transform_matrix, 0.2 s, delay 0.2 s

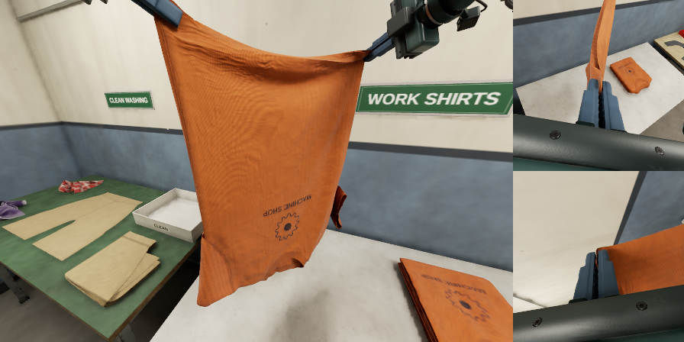R 627 -283 1580, 90 25 -35, -31 -17 -94, 3. L 424 120 1581, 45 -76 -47, -87 -49 -3, 3. Base. Head 0 22. Camera 122 1 1469, 93 0 -37, 0 -100 0
right matrix: 0.295 -0.310 0.904 0.627 -0.953 -0.171 0.252 -0.283 0.077 -0.935 -0.345 1.580; gripper: 0.003
left matrix: 0.211 -0.869 0.447 0.424 -0.421 -0.494 -0.761 0.120 0.882 -0.027 -0.470 1.581; gripper: 0.003
base: 0.000 0.000 0.000
head: -0.001 0.384

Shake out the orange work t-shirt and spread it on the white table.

right matrix: 0.294 -0.308 0.905 0.627 -0.953 -0.171 0.252 -0.284 0.078 -0.936 -0.344 1.580; gripper: 0.000
left matrix: 0.212 -0.869 0.447 0.424 -0.422 -0.494 -0.760 0.119 0.882 -0.028 -0.471 1.581; gripper: 0.005
base: 0.002 0.000 0.007
head: -0.001 0.386
